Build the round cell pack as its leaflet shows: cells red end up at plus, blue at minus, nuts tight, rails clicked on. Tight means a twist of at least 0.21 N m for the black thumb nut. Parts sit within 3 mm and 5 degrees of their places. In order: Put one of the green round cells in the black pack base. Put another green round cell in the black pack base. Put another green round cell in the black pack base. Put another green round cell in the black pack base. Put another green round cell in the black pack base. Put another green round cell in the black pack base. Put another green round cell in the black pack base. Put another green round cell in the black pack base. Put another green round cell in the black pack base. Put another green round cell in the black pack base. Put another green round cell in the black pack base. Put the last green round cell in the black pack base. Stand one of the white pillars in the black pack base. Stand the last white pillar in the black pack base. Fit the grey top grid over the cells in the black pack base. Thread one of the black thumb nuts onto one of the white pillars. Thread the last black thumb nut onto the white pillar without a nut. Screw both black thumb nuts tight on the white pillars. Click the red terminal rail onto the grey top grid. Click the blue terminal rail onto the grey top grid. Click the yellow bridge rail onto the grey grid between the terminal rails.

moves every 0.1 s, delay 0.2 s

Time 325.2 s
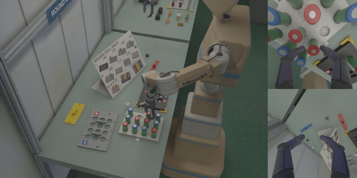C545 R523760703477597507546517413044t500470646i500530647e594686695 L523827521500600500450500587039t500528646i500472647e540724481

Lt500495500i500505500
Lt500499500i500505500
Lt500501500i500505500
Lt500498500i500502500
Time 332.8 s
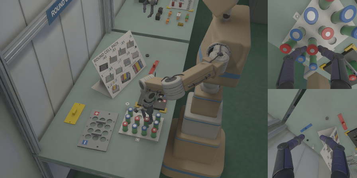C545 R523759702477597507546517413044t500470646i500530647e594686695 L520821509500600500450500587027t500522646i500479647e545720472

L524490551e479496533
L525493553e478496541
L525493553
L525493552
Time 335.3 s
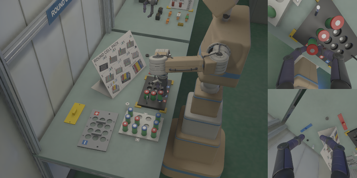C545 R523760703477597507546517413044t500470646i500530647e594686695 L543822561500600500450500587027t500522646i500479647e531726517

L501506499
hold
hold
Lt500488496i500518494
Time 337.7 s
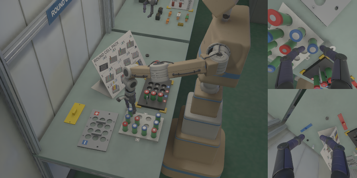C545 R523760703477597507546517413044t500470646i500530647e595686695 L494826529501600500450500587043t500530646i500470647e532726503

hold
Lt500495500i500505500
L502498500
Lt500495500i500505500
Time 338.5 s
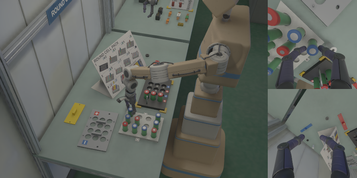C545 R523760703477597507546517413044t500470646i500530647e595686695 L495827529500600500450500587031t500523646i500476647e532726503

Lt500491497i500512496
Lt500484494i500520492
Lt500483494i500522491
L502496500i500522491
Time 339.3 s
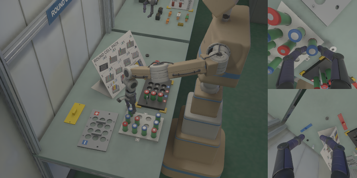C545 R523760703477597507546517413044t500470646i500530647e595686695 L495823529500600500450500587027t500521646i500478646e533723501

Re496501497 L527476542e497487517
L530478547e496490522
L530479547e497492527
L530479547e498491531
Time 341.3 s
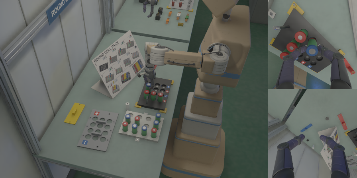C545 R523760703477597507546517413044t500470646i500530647e595686695 L524823578500600500451499587027t500521646i500478646e533724533

L501505498
hold
hold
L501498499
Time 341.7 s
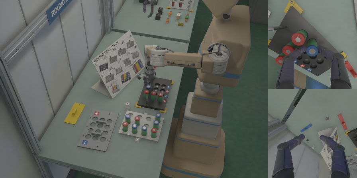C545 R523760703477597507546517413044t500470646i500530647e595686695 L524826578499600500451499587027t500521646i500478646e534726533

L501499499t500488496i500517494
L501498499t500496499i500506499
L501496499t500501500i500499500
L501488499t500503500i500497500
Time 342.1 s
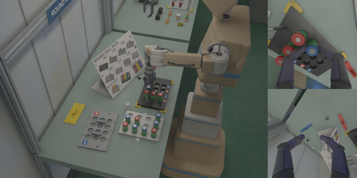C545 R523760703477597507546517413044t500470646i500530647e595686695 L524826578499600500451499587028t500522646i500478646e534726533

L501479497t500505500i500495500
L503470489t500508500i500493500
L506467478t500506500i500495500
L509478461t500503500
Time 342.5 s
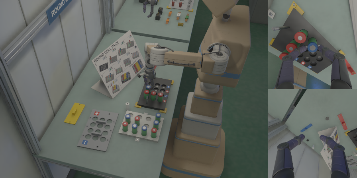C545 R523760703477597507546517413044t500470646i500530647e595686695 L524817575499600501451499587041t500529646i500472647e533721530

L512491447
L513498441
L513499440
L513499441
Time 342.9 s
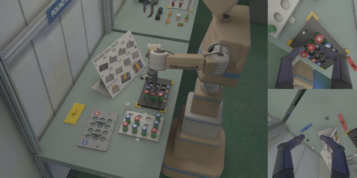C545 R523760703477597507546517413044t500470646i500530647e595686695 L529813553499600501451498587044t500530646i500470647e531716509

L514499440499500499500
L514498441
L513501444
L510516458
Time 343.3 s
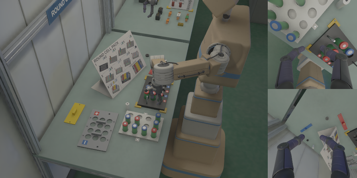C545 R523760703477597507546517413044t500470646i500530647e595686695 L535813528499600501451499587044t500530646i500470647e538716484

L507531472
L503532487
L502524496e497511506
L502512500e497506506
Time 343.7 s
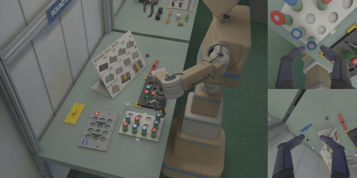C545 R523760703477597507546517413044t500470646i500530647e594686695 L537825517500600500451500587044t500530646i500470647e544723473

Le498501504
L502499500500499500500
hold
hold
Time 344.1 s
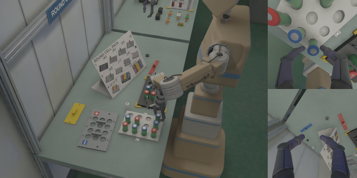C545 R523760703477597507546517413044t500470646i500530647e594686695 L537827517500600500450500587044t500530646i500470647e544724475

hold
hold
L501498501
hold
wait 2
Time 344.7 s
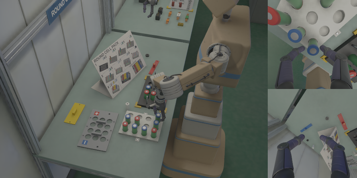C545 R523760703477597507546517413044t500470646i500530647e594686695 L537827517500600500450500587044t500530646i500470647e543724475

Lt500495500i500505500
hold
Lt500495500i500505500
Lt500495500i500505500
Lt500495500i500505500
Lt500500499i500505500
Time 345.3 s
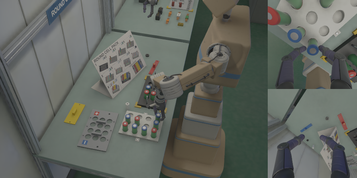C545 R523760703477597507546517413044t500470646i500530647e594686695 L537827517500600500450500587031t500524646i500476647e543724475

L501499500t500497499i500504499
Lt500491497i500512496
Lt500484495i500519493
Lt500483494i500522491
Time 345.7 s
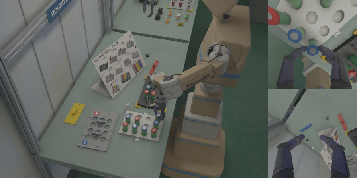C545 R523760703477597507546517413044t500470646i500530647e594686695 L537827517500600500450500587028t500523646i500479647e543724475

L501492500
L501480500i500523491
L501472511
L501472530
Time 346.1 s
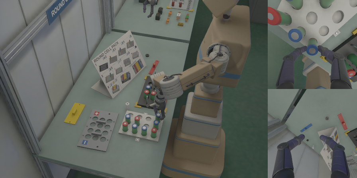C545 R523760703477597507546517413044t500470646i500530647e594686695 L537823517500600500450500587027t500522646i500479646e544722474

L500474547
L499477554
L499479556
L500479556
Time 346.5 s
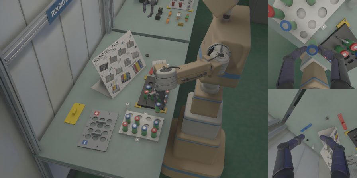C545 R523760703477597507546517413044t500470646i500530647e594686695 L536812538500600500450500587027t500522646i500479646e536716489

L501478557
L500478557e496485556
L500485554e501482555
L500496550e504492552
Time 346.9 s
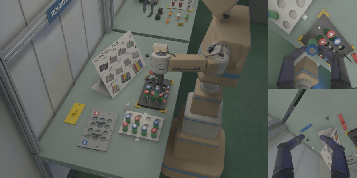C545 R523760703477597507546517413044t500470646i500530647e595686695 L536804560500600500450500587027t500522646i500479646e532711512

L500514535e503511538
L500536516
L500544501
L501534496
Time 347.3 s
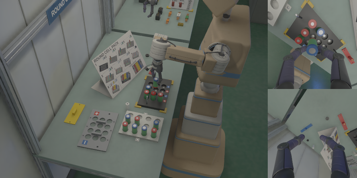C545 R523760703477597507546517413044t500470646i500530647e594686695 L535813576501600499450501587027t500522646i500479646e533714530

L501520497
L501507498
L501501498
hold
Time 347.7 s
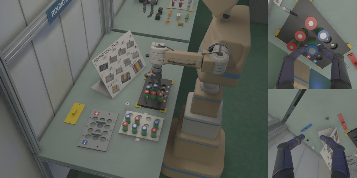C545 R523760703477597507546517413044t500470646i500530647e595686695 L535821575500600500450500587027t500522646i500479646e533721531

hold
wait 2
L501498498
L501498497
hold
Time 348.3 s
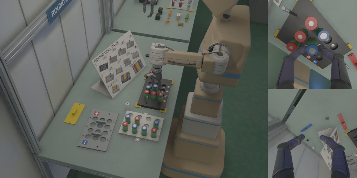C545 R523760703477597507546517413044t500470646i500530647e595686695 L535821575500600500450500587027t500522646i500479646e533721530

hold
hold
L501503500
L501508500
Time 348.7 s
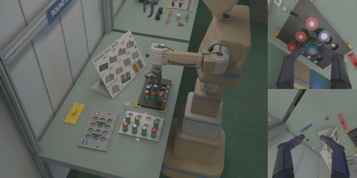C545 R523760703477597507546517413044t500470646i500530647e595686695 L535821575500600500450500587027t500522646i500479646e533721530

L501511499
L501511499
L501506499
hold
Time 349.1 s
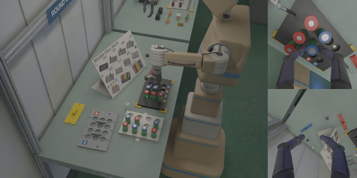C545 R523760703477597507546517413044t500470646i500530647e595686695 L535826575500600500450500587027t500522646i500479646e533725531

hold
Lt500489497i500517494
L501496499t500496499i500506498
L501489499t500501500i500499500
L501481497t500503500i500497500
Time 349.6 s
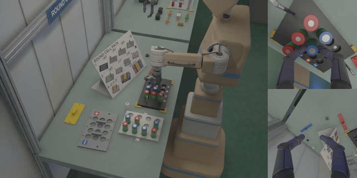C545 R523760703477597507546517413044t500470646i500530647e595686695 L535826575500600500450500587028t500522646i500478647e533725531

L501471491t500505500i500495500
L501466482t500507500i500493500
L500476464t500505500
L499490448i500497500
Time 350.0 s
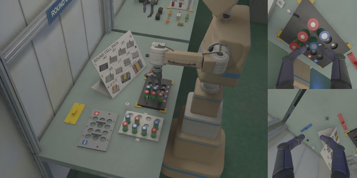C545 R523760703477597507546517413044t500470646i500530647e595686695 L535814570499600501450499587040t500529646i500472647e532717526

L498498440
L498499439
L499499441
L499499442
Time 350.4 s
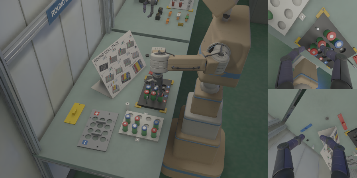C545 R523760703477597507546517413044t500470646i500530647e594686695 L534813548500600501450499587043t500530646i500471647e533715502

L499499442
L499499442
L499499443
L499501445
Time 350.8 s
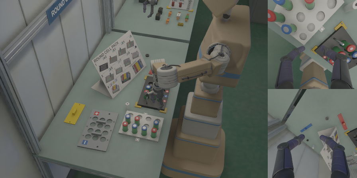C545 R523760703477597507546517413044t500470646i500530647e594686695 L533813522500600501450499587043t500530646i500471647e542715477

L500516458
Re497501497 L500531475e510521488
L500531489e502522498
L501523497
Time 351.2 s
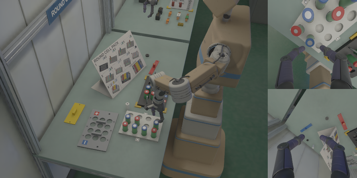C545 R523760702477597507546517413044t500470646i500530647e594686695 L533822503501600500450500587043t500530646i500471647e552720464

L501512500
hold
hold
hold
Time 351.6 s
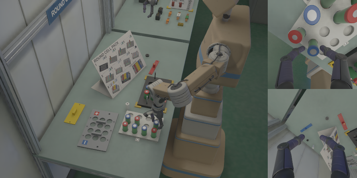C545 R523760703477597507546517413044t500470646i500530647e594685695 L533827503500600500450500587043t500530646i500471647e552724464

hold
L501499502
L501498503
hold
hold
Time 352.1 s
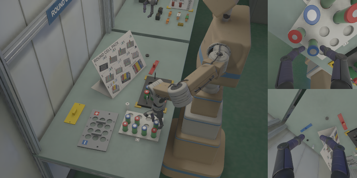C545 R523760703477597507546517413044t500470646i500530647e594685695 L533827503500600500450500587043t500530646i500471647e552724465

hold
Lt500495500i500505500
hold
Lt500495500i500505500
Lt500495500i500505500
Lt500495500i500505500
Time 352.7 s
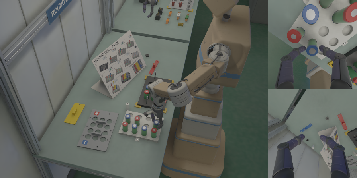C545 R523760703477597507546517413044t500470646i500530647e594685695 L533827504500600500450500587035t500526646i500474647e552724465

Lt500495500i500505500
Lt500497499i500505498
Lt500492497i500514495
Lt500486494i500522491
Lt500485494i500523491
L501493500t500485494
L502482500t500485495
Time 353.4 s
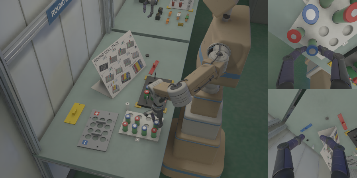C545 R523760703477597507546517413044t500470646i500530647e594685695 L533827504500600500450500587027t500521645i500478646e552724465

L504474509
L507473528
L509477544
L510480552
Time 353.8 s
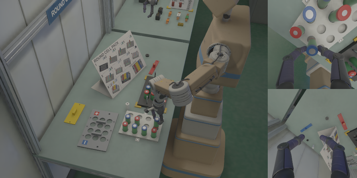C545 R523759702477597507546517413044t500470646i500530647e594685695 L534817511500600500450500587027t500521646i500478646e550721466

Re497501497 L512481556e469490548
L513482557e471488553
L513482556e476486556
L513482556e482481560
